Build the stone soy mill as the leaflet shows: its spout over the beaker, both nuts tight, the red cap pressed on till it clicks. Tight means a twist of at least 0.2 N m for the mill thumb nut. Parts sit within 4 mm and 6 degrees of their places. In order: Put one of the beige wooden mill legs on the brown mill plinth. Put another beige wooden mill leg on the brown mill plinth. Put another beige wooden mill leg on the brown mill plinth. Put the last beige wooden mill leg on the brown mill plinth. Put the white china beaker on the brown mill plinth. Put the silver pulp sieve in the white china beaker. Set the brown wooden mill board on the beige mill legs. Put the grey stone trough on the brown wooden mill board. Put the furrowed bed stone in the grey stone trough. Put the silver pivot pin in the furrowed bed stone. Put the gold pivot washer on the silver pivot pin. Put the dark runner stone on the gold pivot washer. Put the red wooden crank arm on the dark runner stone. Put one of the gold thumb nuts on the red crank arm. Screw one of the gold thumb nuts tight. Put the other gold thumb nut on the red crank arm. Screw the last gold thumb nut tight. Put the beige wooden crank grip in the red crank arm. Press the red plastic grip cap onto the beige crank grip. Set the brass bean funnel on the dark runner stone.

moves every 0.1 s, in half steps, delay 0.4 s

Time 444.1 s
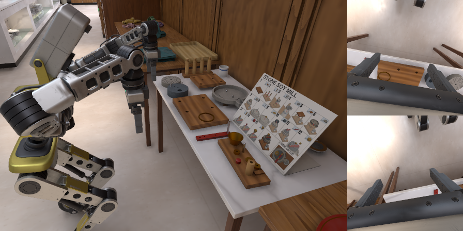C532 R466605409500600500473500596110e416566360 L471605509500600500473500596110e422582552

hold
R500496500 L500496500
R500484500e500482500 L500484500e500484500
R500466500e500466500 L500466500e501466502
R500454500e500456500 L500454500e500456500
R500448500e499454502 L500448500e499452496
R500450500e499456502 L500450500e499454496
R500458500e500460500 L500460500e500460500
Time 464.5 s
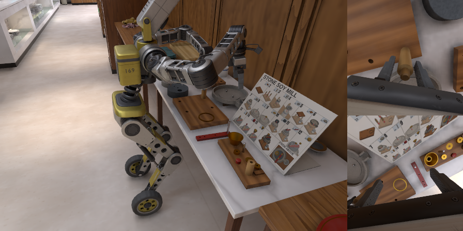C532 R571604488517598499494500400110e522571432 L545647563502600500522500598045e518581630

L494498572507436504500
L495502567506436507500
L493502566504438509500
L493502566502438508500
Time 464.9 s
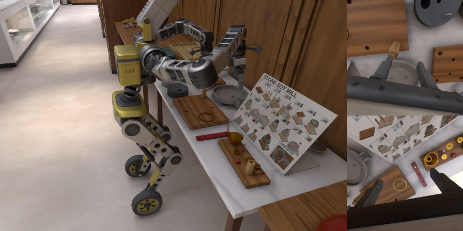C532 R571604488517598499494500400110e522571432 L545630574501600502499498600056e512572637

L494502566502436508500
L494502566500436508500
L494502564498438507500e462498535
L493502562496438507500
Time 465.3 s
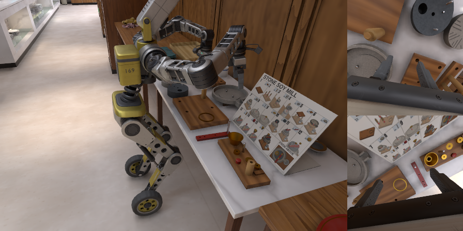C532 R571604488517598499494500400110e522571432 L544629590494600506453492588056e506571646

L495500561493436506500
L498502563493436504500
L498502563492438502500
L499500560494438500500
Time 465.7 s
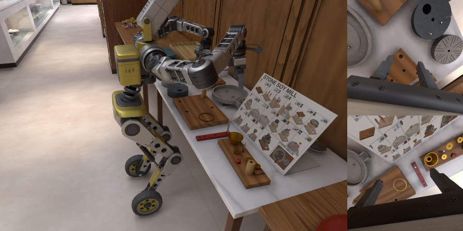C532 R571604488517598499494500400110e522571432 L542630604487599500417489555056e498572654

L500500562493438498500
L500502564493438496500
L500502564495436495500
L502502564496436493500e443506521
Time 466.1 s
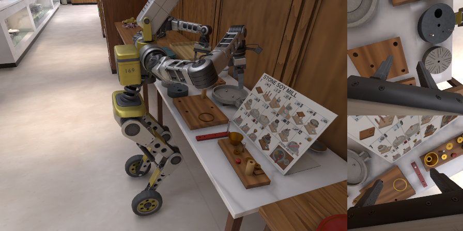C532 R571604488517598499494500400110e522571432 L542630616486598489402487516056e487574662

L503500565498438492500e446500516
L501500568500438492500
L502502570502438491500
L502502572504438493500
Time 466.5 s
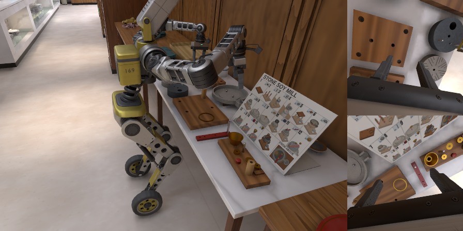C532 R571604488517598499494500400110e522571432 L542630630496598479405489469056e475577668

L501502576504438493500
L500502581505438495500
L497504575505450497500
L497506561503472497500
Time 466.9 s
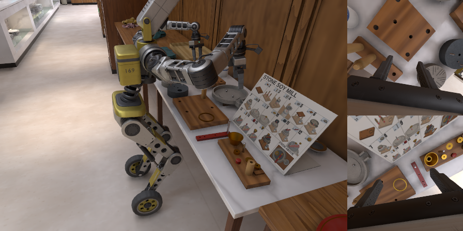C532 R571605488517598499494500400110e522571432 L542631645512597479430493429056e464578671

L498508540502488499500
L501504518
hold
L499500498
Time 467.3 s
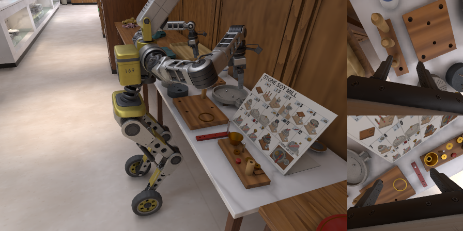C532 R571604488517598499494500400110e522571432 L542631662524597491470498405056e457580673

hold
L498512499
L497534497
L497556497
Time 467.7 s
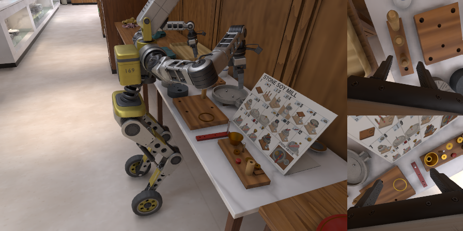C532 R571604488517598499494500400110e522571432 L542632669525597494479499402056e456581673

L499568498
L500570500e506510500
L500562500e508508500
L500548500e506510500
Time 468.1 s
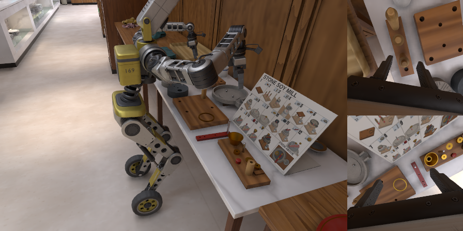C532 R571604488517598499494500400110e522571432 L542636669525597494478500402056e456582673

L500534500e502506499
L500518500501500498500
hold
hold
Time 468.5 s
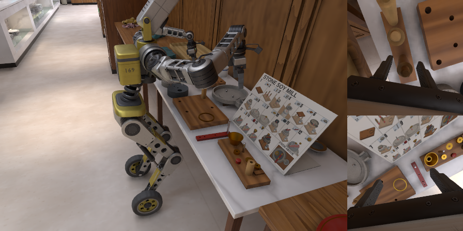C532 R571604488517598499495500400110e522571432 L541649668525597494478500402056e457584673

L500500500
L500500500500500500460
L500500500500500500460
L500500500500500500460
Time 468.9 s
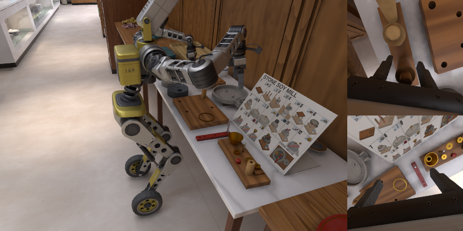C532 R571604488517598499494500400110e522571432 L541655668526597495478500402056e457585673

L500500500500500500490
L500500500500500500490
L500500500500500500490
hold
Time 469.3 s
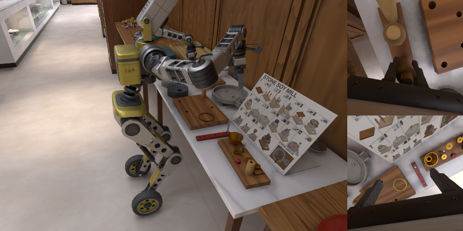C532 R571604488517598499494500400110e522571432 L541655668526596495478500402029e457585673

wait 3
L500478500
L503456495
L512440468500504500500
L524440436501510502500
L535456406501518502500
L539476388500524500500
L537486381500528500500e566478483
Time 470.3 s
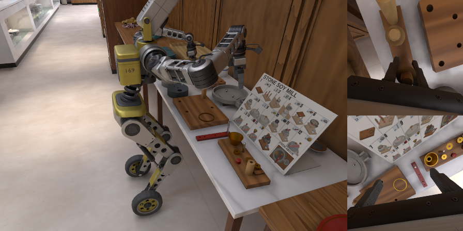C532 R571604488517598499494500400110e522571432 L542650668526596495478500402029e456584673

L534490379498530501500e571476477
L530492378498530501500
L526492377499530498500
L523492376499530498500
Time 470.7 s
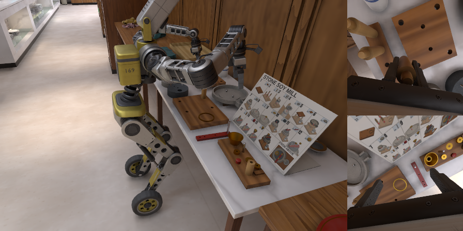C532 R571604488517598499494500400110e522571432 L548641649524597492466501406029e465581671

L521492377498530501500
L517492376498530501500
L513492377500530500500e572486444
L509492376500532500500e570484436
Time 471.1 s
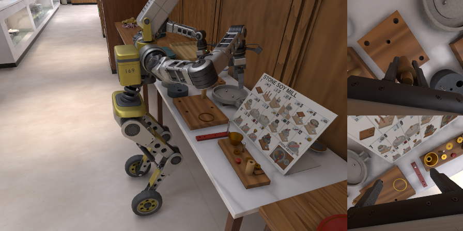C532 R571604488517598499494500400110e522571432 L555639622522597487446501416029e481577666

L506492374499532498500
L502494375498530499500
L499498376498530501500
L493506378500528500500
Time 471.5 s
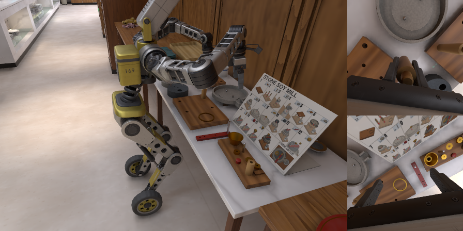C532 R571604488517598499495500400110e522571432 L559637594517597482428500431029e498575654

L489516379500526500500
L487528381499522498500
L487538388498518499500
L489534410498514501500e524518425
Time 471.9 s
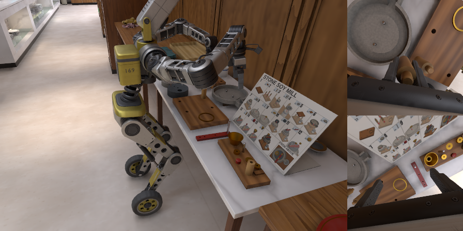C532 R571604488517598499494500400110e522571432 L559636567513597478413500450029e512574638

L492524438500510500500
L496512468
hold
hold
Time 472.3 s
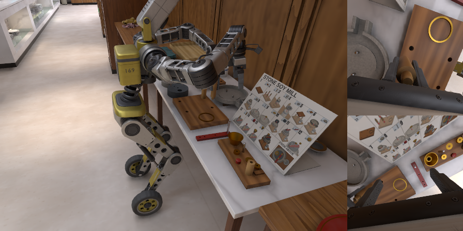C532 R571604488517598499494500400110e522571432 L557641543509597476407500464029e521578618

hold
L499510504498500499500
L500520506
L501524504
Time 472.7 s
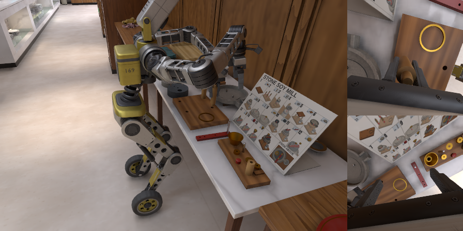C532 R571604488517598499494500400110e522571432 L555645532508597476405500470029e523579610

L501524502
L500524500
L500522500
L500514500
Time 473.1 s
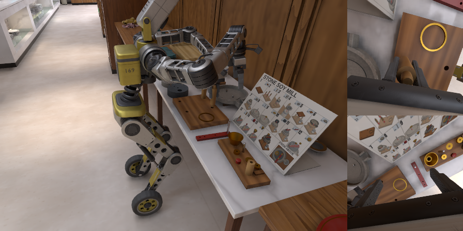C532 R571604488517598499494500400110e522571432 L555648532508596475405500470029e523581612

hold
hold
L500502500500500500516
hold
